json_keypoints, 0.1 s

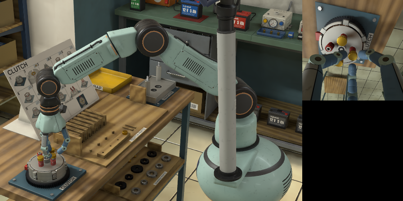R 461 399 124, 0 0 -100, -94 33 0, 27, tips 0 -21 147, 19 11 147, -19 10 146. Base. Camera -476 1502 1049, 41 -79 -46, -88 -47 3
{"arm": {"points": [460.4, 399.1, 244.4, 483.1, 391.5, 124.4, 438.5, 407.1, 124.3], "thumb": [0.0, -21.4, 146.5], "index": [18.7, 11.1, 146.6], "middle": [-19.1, 10.4, 146.5]}, "base": [0.0, 0.0, 0.000]}

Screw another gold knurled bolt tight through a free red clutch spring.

{"arm": {"points": [459.9, 399.9, 234.4, 482.6, 392.3, 114.4, 438.0, 408.0, 114.3], "thumb": [0.0, -21.1, 146.5], "index": [19.5, 11.3, 146.5], "middle": [-19.1, 10.3, 146.5]}, "base": [-0.1, 0.0, 0.000]}
